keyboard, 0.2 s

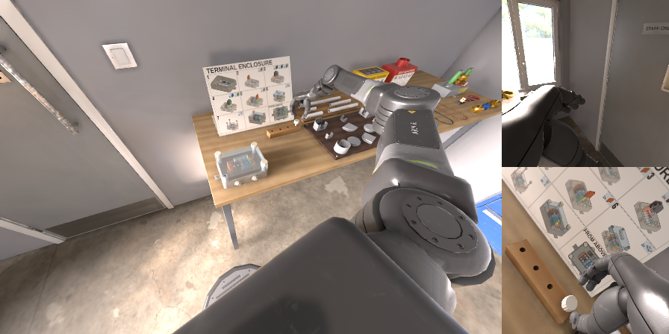R 230 462 703, 0 100 0, -67 0 74, 39, tips 15 20 124, 24 74 125, 6 74 126, -10 40 66, -21 39 59. L -535 105 -60, -32 66 68, 94 33 12, 96, tips 15 12 123, 21 -106 124, 4 -106 125, -13 -107 122, -28 -104 102. Base. Head -32 50. Camera 554, 0 78 63, 100 0 0

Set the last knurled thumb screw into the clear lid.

R> f20 x6 thumb 0 -1 0 index 1 1 0
